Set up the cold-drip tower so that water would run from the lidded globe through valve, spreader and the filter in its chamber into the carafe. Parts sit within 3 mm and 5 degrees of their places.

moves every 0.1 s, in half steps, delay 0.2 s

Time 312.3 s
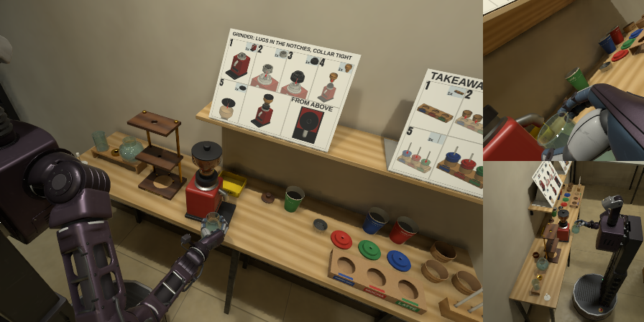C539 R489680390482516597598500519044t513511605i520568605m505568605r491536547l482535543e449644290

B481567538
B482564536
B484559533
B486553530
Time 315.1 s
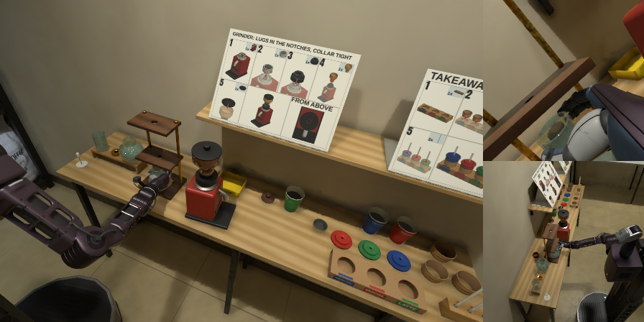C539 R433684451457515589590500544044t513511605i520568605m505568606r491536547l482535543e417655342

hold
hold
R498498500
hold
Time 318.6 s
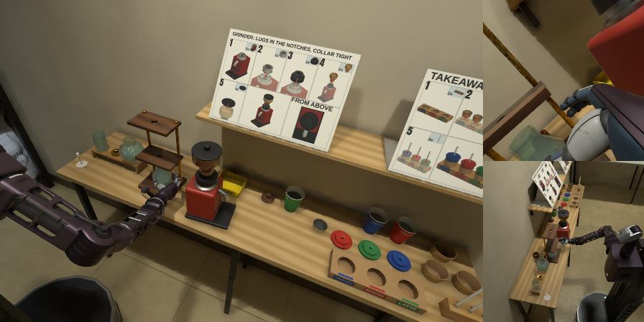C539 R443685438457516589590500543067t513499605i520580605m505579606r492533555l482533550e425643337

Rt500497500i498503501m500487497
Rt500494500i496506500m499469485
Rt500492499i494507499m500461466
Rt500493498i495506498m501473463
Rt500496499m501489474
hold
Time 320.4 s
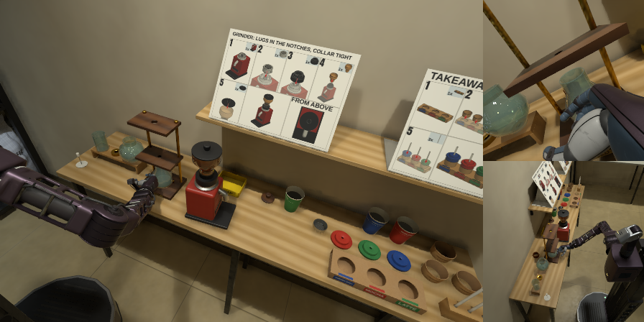C539 R412691442426539554561506579020t513516604i513563605m505536562r492533555l482533550e433633348

R405504524484460478500t500499500i500499500r500500501l501500500
R409502526486466478500t500505499i500494499m500500501r500500501
R406496534485470474500t499500500i500499500
R403490541487472470500t500507499i500493499m500500499r500500499l500500499
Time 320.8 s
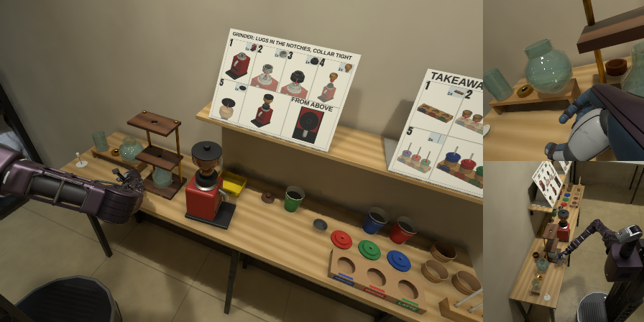C539 R392693446421555526537509592017t513518604i513559605m505537562r492534555l483533550e435630362

R397480552488474466500t500498501i500502501m500500501r500499500l499500500e489464615
R391472561489478457500m500500501r500500501
R384462568490480451500m500500501r500500501l500500501
R382458571491482447500t500499500
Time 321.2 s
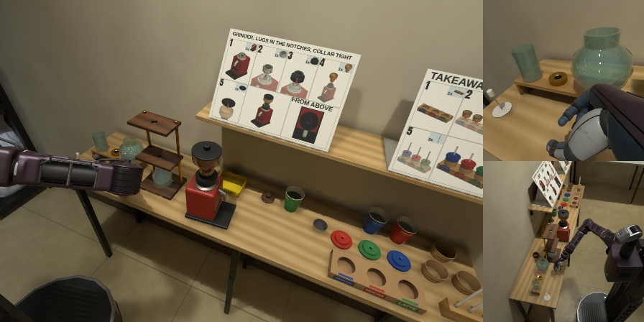C539 R372690456433574508523510597014t513520604i513558605m505536563r492533555l482533550e433624383

R384456570495484444500e413468647
R388456568500486441500e394460642
R395458562503488445500
R404460557503490449500
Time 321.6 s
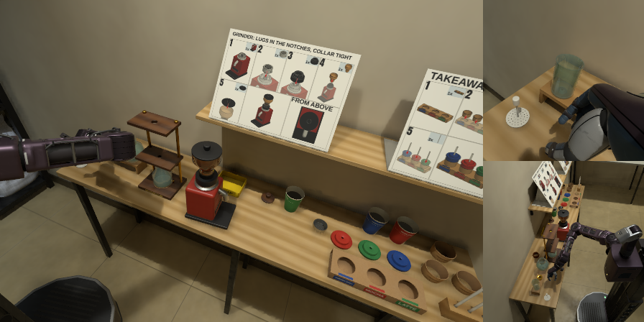C539 R350683469465594499515506599016t513519604i513559606m505536563r492534556l482533550e416618412

R423476546503492457500
R439502535503494467500
R459526523503498479500
R479540510502500489500e458518513
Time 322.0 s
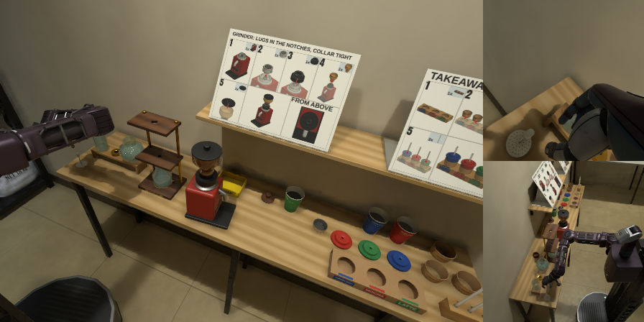C539 R334679479495600500510501599016t513519604i513559606m505536563r492534556l482533550e393613428

R492534503501500496500
hold
R498504498
hold
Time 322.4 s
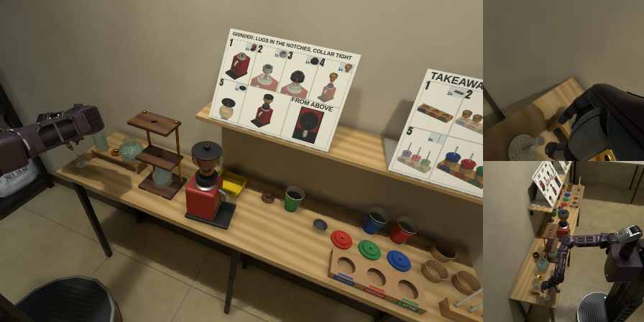C539 R332685481500600500510500600016t513519604i513559606m505536563r492534556l482533550e387616430

hold
hold
hold
R499498496
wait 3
R498514498
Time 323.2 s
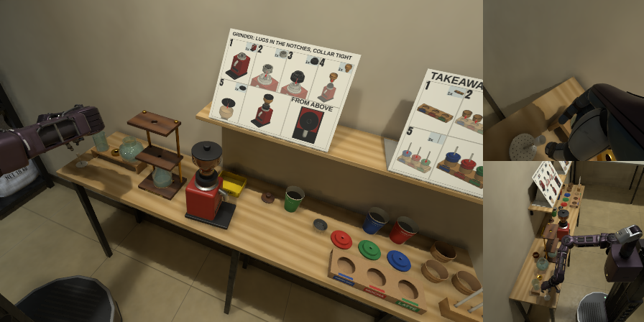C539 R332685481500600500510500600016t513519604i513559606m505536563r492534556l482533550e388616430

R498528498
R498536498
R498538498
R498534498
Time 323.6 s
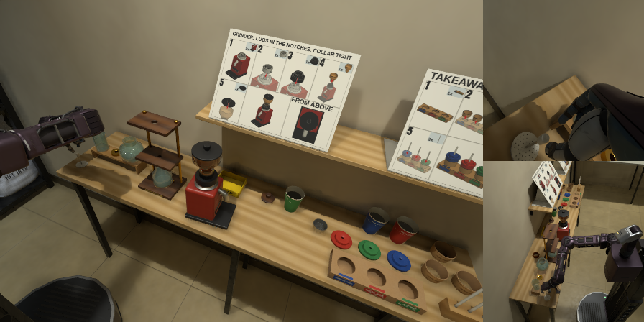C539 R332690481500600500510500600016t513519604i513559606m505536563r492534556l482533550e387620430

R498528498
R500516498
hold
hold
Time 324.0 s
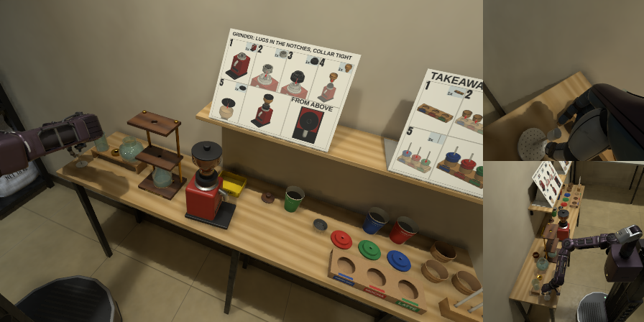C539 R332695481500600500510500600016t513519604i513559606m505536563r492534556l482533550e385624429

hold
Rt500505500i500494500
hold
Rt500505500i500494500
Rt500504500i500493500
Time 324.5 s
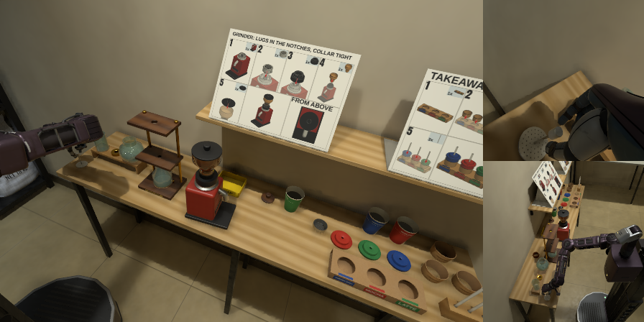C539 R332695481500600500510500600011t513522604i513555606m505536563r492534556l482533550e386624429

Rt499504500i500493500
Rt500504500i501493500
Ri501496499
Rt501504499i501493498m500500499r500500499l500500499
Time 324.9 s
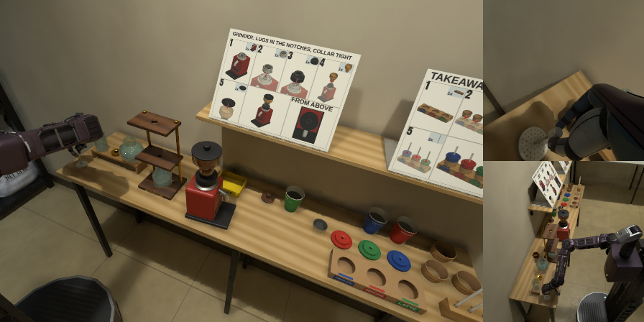C539 R332695481500600500510500600004t513526605i513549607m505536563r492534556l482533550e386624429

R498500498t501508497i501491496m500500497r500500497l500500498
hold
R498486498t501510497i502491497m500500497l501500498
R498464500t501509498m500500497r500500498l501500498e505472507
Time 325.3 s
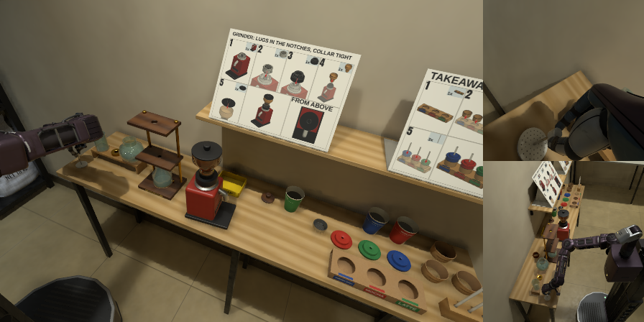C539 R332695481500600500510500600003t513526604i513547606m505537560r492534554l482533549e385624429

R503436506r500500498
R511414514
R518398521m500500497r500500498l500500498
R523392527e521428503
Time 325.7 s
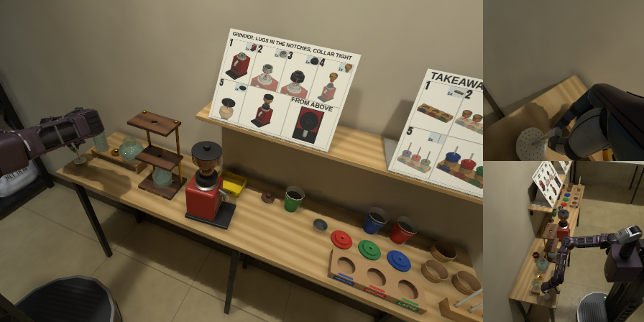C539 R333684482500600501510499599003t513527604i514547606m505537558r492534552l483533547e388616430

R525394528498498498500
R525400528m500501499r500501498l500501499
R530418531
R543444537500502500500
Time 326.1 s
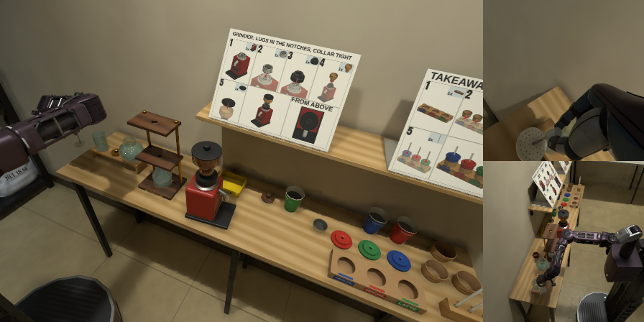C539 R339661489500600500509500600003t513527605i514547606m505537555r492534549l482534545e393603430

R549462540
R549464538500502500500
R540476532r499501499l500501499
R528500520502502500500
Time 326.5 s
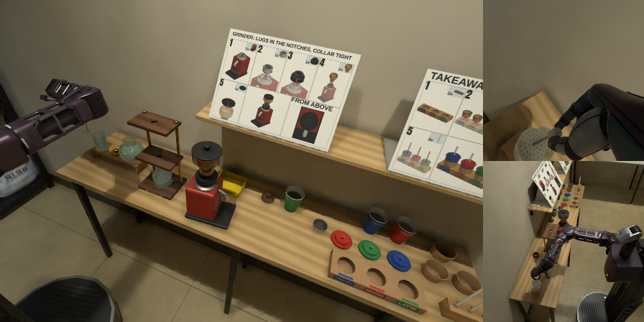C539 R348654496500600499510501599003t513527605i514547606m505538555r492534549l482534544e396598428

R514524510
R505538503e496518503
R498534500e496514503
R495518497
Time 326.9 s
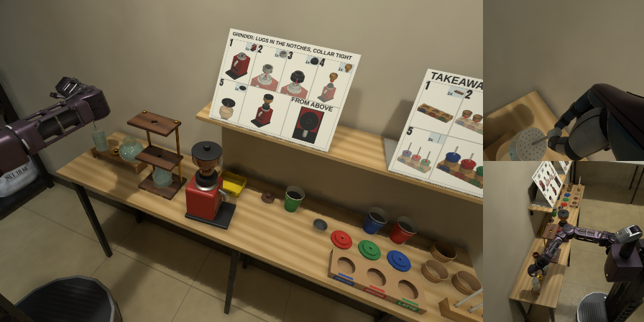C539 R352657500500600500511500599003t513527605i514547606m505538555r491535548l482535544e396600428

hold
Rt502509498
hold
hold
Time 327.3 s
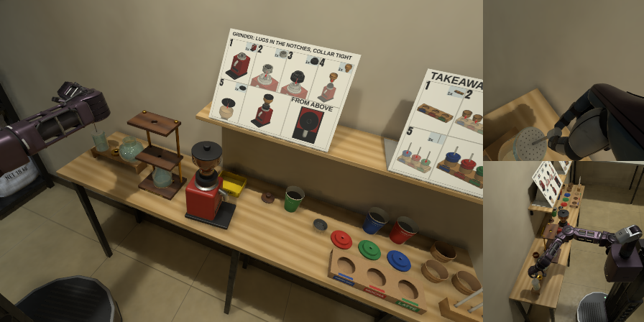C539 R352659499500600500511500599003t513527605i514547606m505538555r491535548l482535544e396601428

R500506500
R502514502
R502522500
R500526498
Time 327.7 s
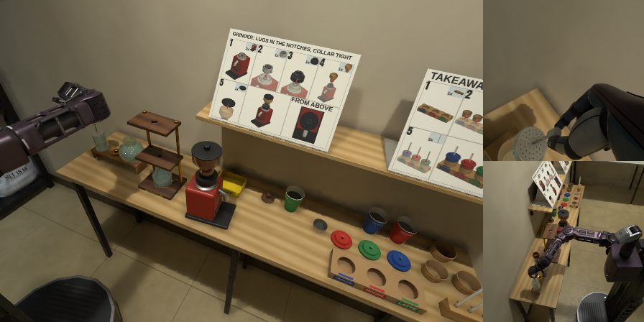C539 R352661500500600500511500599003t513527605i514547606m505538555r491535548l482535544e396602428

R498534498
R498540498
R497544496
R498546498
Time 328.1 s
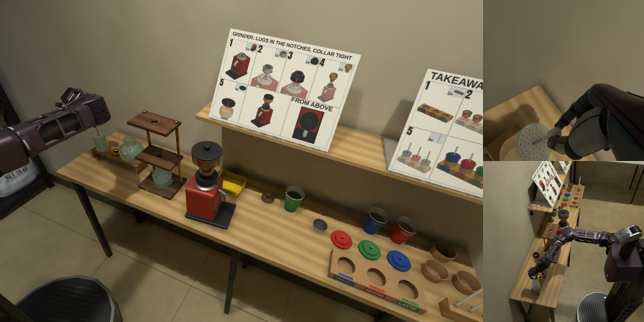C539 R353668500500600500511500599003t513527605i514547606m505538555r491535548l482535544e395607428

R497546496e489522504
R498544498
R497538496
R497532496
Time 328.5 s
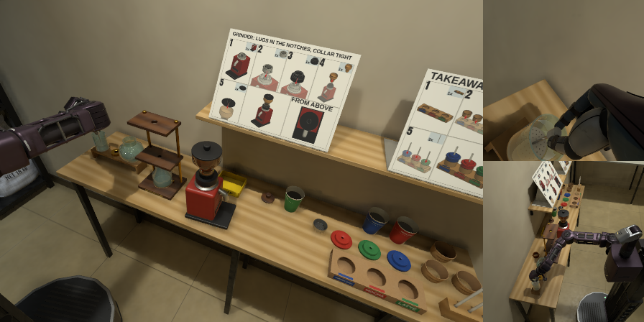C539 R353677500500600500511500599003t514527605i514547606m505538555r491535548l482535544e394611429

R498518498
hold
hold
hold
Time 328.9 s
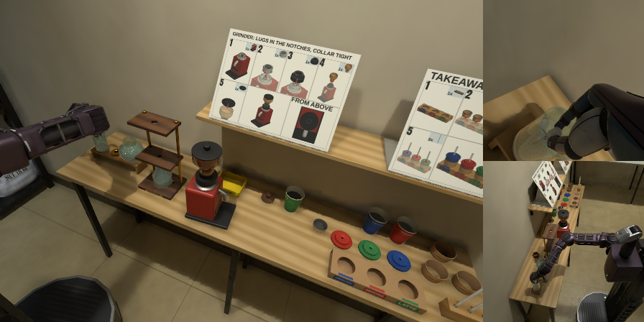C539 R352681500500600500511500599003t514527605i514547606m505538555r491535548l482535544e393614428

Rt501505499i500495499
R498498498t500501500i500500501
Rt500498500i500502500
R498498498t500496500i500504499
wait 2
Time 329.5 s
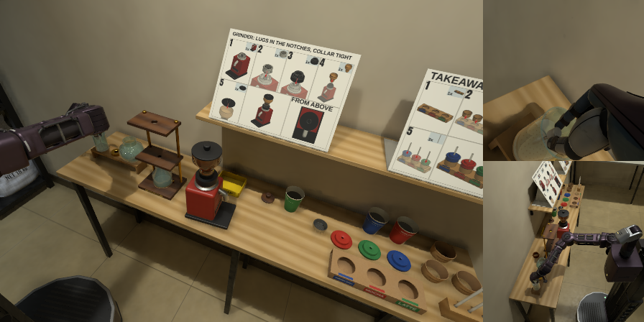C539 R352681500500600500511500599006t513524605i514549606m505538555r491535548l482535544e393614428

Rt500500499i499505500m500500501r500500501l500500501
hold
Rt500499500i499506501m500500501
Ri500506501l500499501
Rt499500500i499500500m500499507r500499507l501498506
Rt500506499i500494498m500499505r500499505l501498504
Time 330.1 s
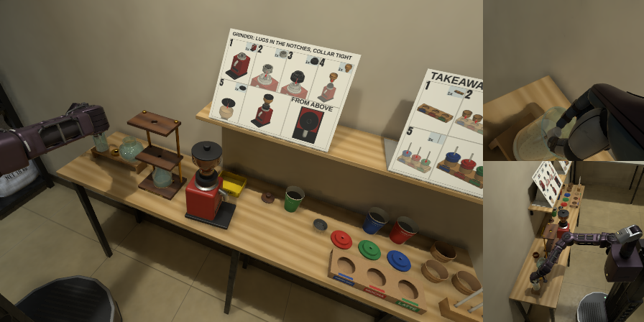C539 R352681499500600500511500599006t514526604i514552605m505538556r491535549l481535544e393614428

Rm500500501r500500501l501500500
Rt499499501i499503501m500500502r500500502l500500501
Rm500500502r500500502
R498494498t499498501i499504501r500499502
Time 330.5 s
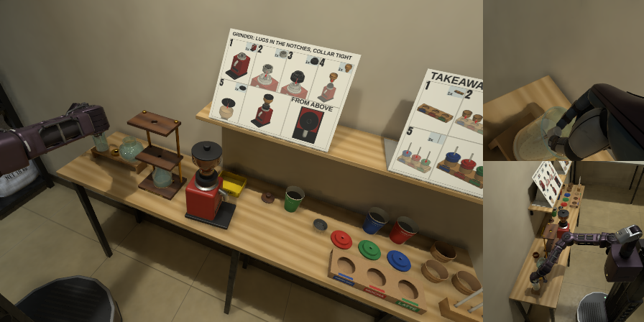C539 R352681500500600500511500599003t513528604i513550604m505537559r491534553l482533548e393614428

R498478498t500499500m500500501r500500501
R499456496i500502500
R500436490i500501500
R500422478500498502500i500499500
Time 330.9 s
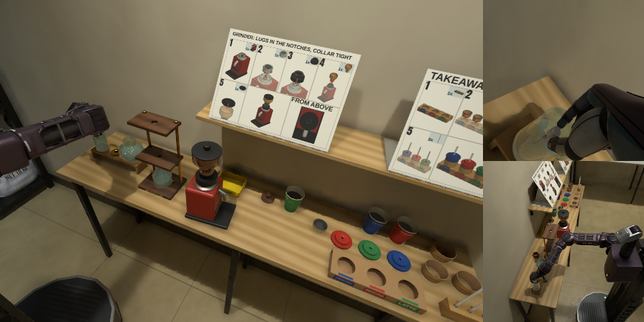C539 R352679500500600500511500599007t512525605i513554606m505537562r491534555l482533550e394612428

R505416461501496506500i500499500e547446480
R508412442504494510500
R511412433504494510500
R513412431504494510500
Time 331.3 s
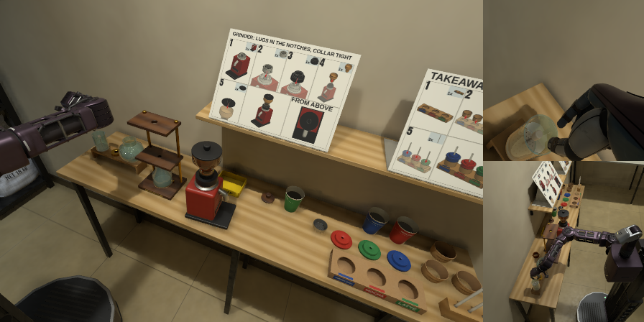C539 R354663494498600501509499600007t513525605i513553606m505537562r491534555l482533550e404602424

R511412431502494510500
R511412431502494510500e552454449
R511412431502494510500
R510412429502492512500
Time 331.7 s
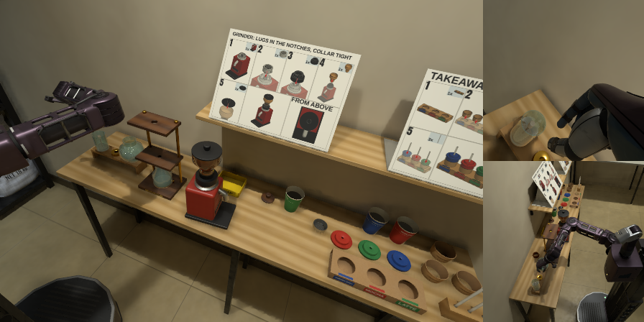C539 R356645481491599504505496600007t513525605i513553606m505537562r491534555l482533550e416594415

R511414431502492510500
R509418436502494510500
R507430446501494508500
R505446459501494506500
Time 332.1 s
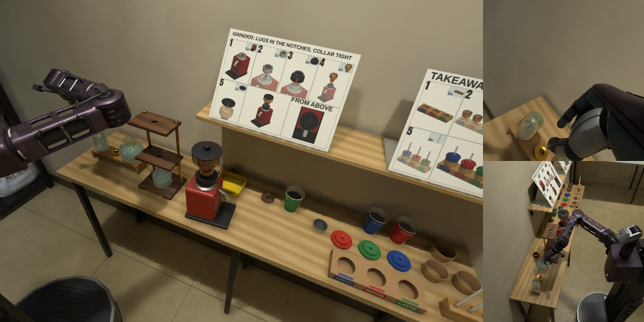C539 R359626465482598506501494600007t513525605i513553606m505537562r491534555l482533550e425587403

R502468475
hold
hold
hold
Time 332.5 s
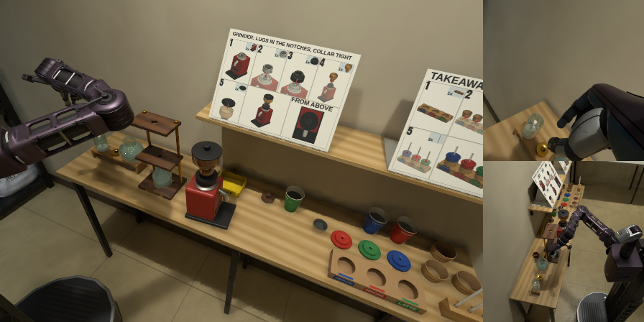C539 R360619460479598507498493600007t513525605i513553606m505537562r491534555l482533550e427585398

hold
hold
Rt500497501i500505501m500500503
Rt500486502i500513502m499504519
Rt500474501i503523502m498524537
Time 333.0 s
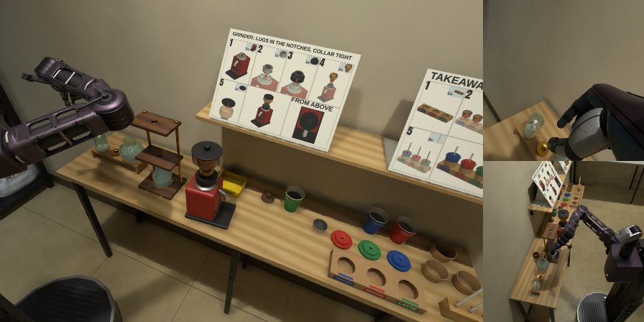C539 R360619460479598506498493600007t513525605i513553606m505537562r491534555l482533550e427585398

Rt500470498i506528498m499547537
Ri505516498m500543522
Rt500488497i504510498m502526506
Ri502508498m502513500
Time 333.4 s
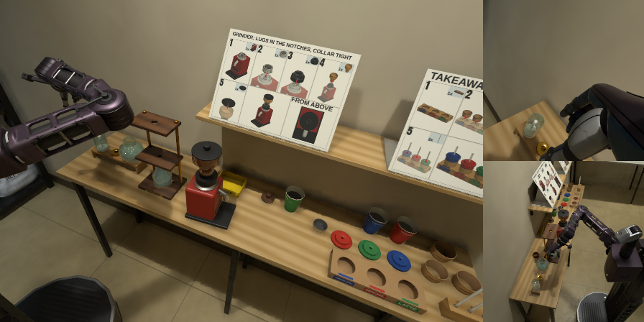C539 R360619460479598506498493600064t512498605i517579607m503569604r491534555l482533550e427585398

Ri502508497
hold
Rm500502500
hold
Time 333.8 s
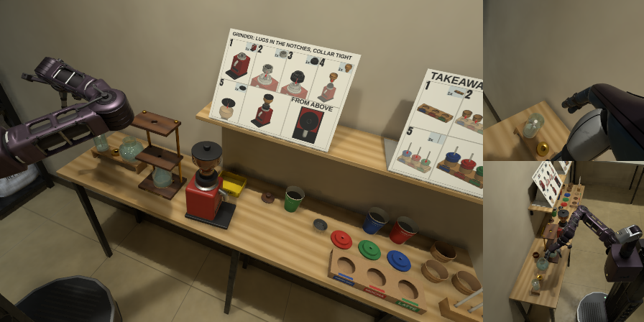C539 R360619460479598506498493600080t512490603i520586605m506589606r491534555l482533550e427585398

B500498499
B503492495
B507481487
B512468477
B515457469
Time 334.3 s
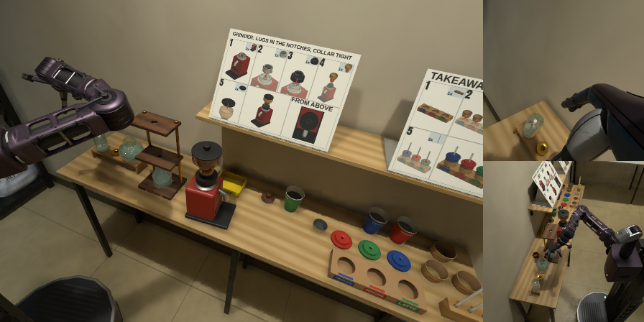C539 R363618460480598506499493600080t512490603i520586605m506590606r491534555l482533550e432585397

B518449464
B519447463
B519447463
B517452466
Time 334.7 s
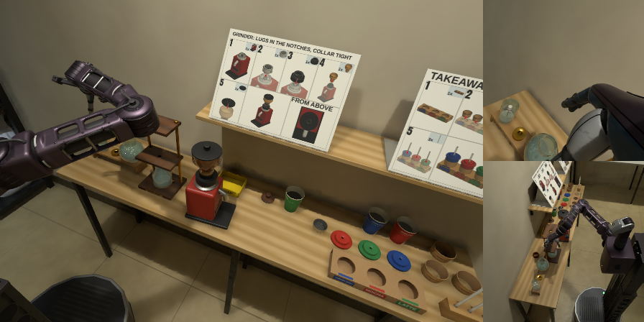C539 R393619459480598508508493599080t512490603i520586605m506590606r491534555l482533550e457585389

B514460472
B510472480
B505485489
hold
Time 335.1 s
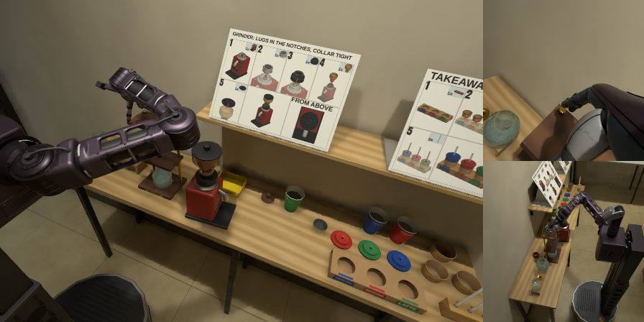C539 R424619455480598510517494598080t512490603i520586605m506590606r491534555l482533550e478585381

B500500500
R494498499 B501499499
B501497498
B501496497
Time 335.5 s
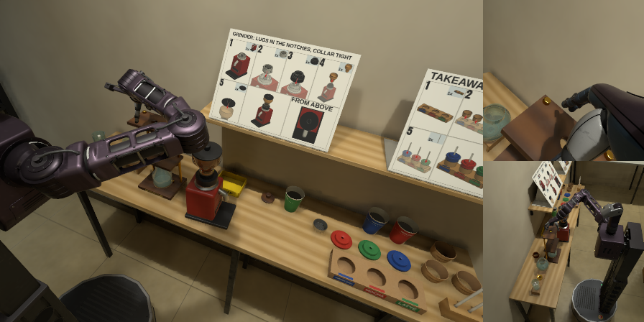C539 R425618454482598510518493598080t512490603i520586605m506590606r491534555l482533550e480585380

B502495497
B503494496
B503493495
B503493494
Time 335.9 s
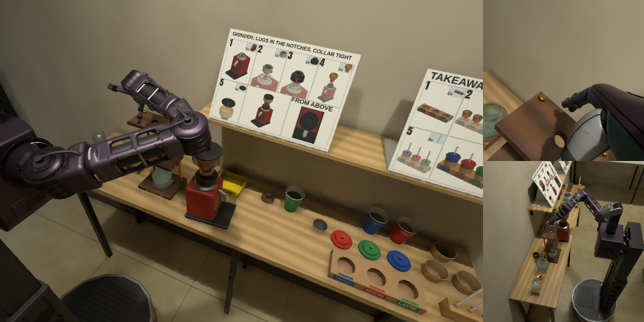C539 R430619453481598510519493598080t512490603i520586605m506590606r491534555l482533550e482585379

B503492494
B503491494
B503491494
B503491493
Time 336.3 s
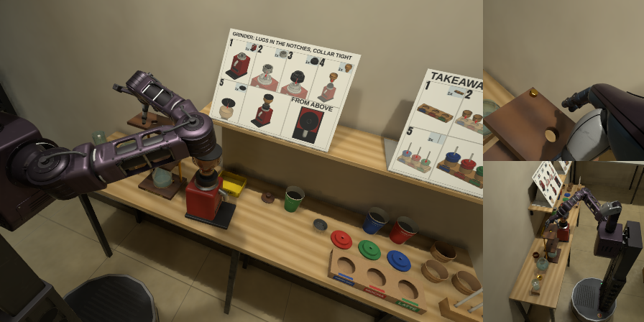C539 R434619452481598511521493598080t512490603i520586605m506590606r491534555l482533550e486585377

B504490493
B504489493
B504490493
B504490493
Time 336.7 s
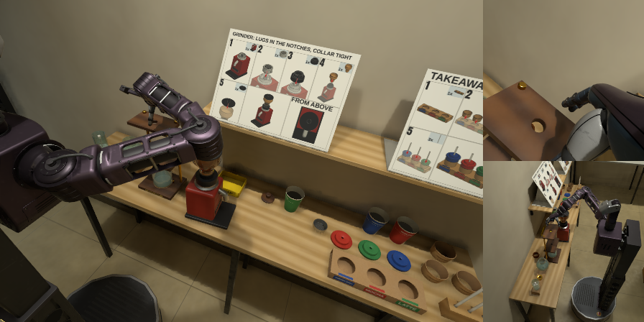C539 R442619451482598511523493597080t512490603i520587605m506590606r491534555l482533550e491585374

B504490493
B504490493
B504490492
B504490493
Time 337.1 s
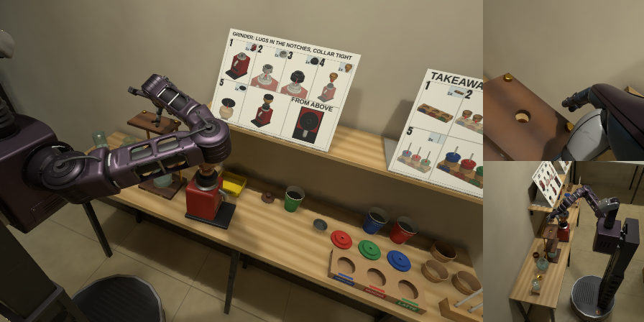C539 R447619449482598511525493597080t512490603i520587605m506590606r491534555l482533550e496585371

B503491494
B503492494
B503492494
B503492495
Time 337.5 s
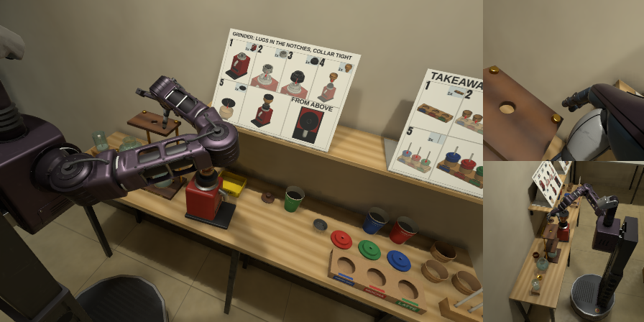C539 R455619447482598512527493596080t512490603i520587605m506590606r491534555l482533550e501585369

B502493496
B502495496
B502496496
B502496497
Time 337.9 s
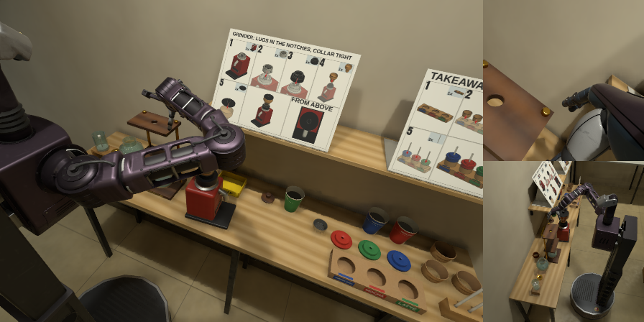C539 R459619446482598512528493596080t512490603i520587605m506590606r491534555l482533550e504585367

B501497498
hold
B500499499
hold
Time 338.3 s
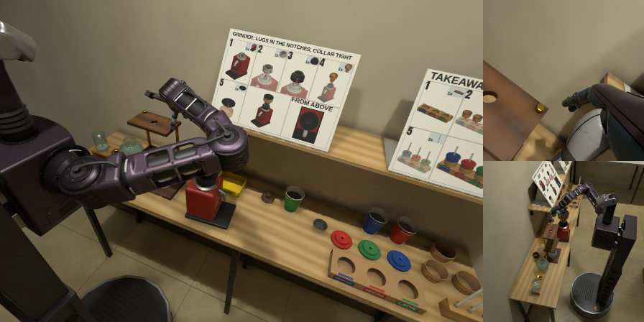C539 R461619446482598512529493595080t512490603i520588605m506590606r491534555l482533550e505585366

B501499499
B501498499
B501497498
B501496497
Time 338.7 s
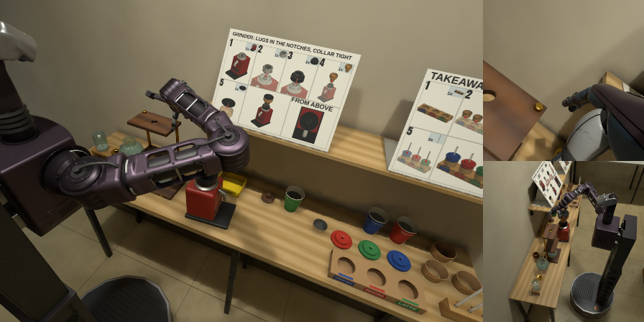C539 R461619445482598512529493595080t512490603i520588605m506590606r491534555l482533550e506585366

B502496497
B502495497
B502495497
B502495497
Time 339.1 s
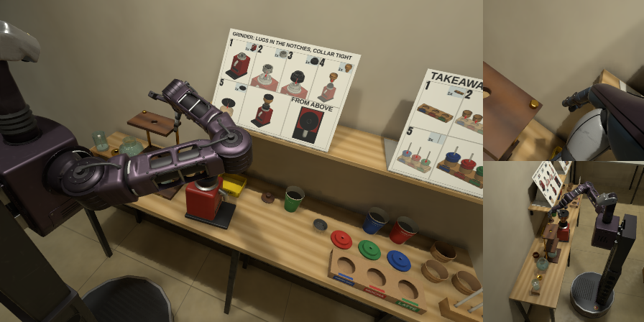C539 R464619444482598512530493595080t512490603i520588605m506590606r491534555l482533550e508585364

B502496497
B501496497
B501497497
B501498498
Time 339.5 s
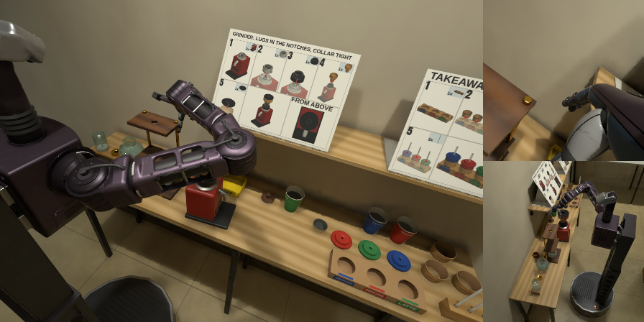C539 R467619444483598512531493595080t512490603i520588605m506590606r491534555l482533550e510585363

hold
hold
hold
Rm499500499
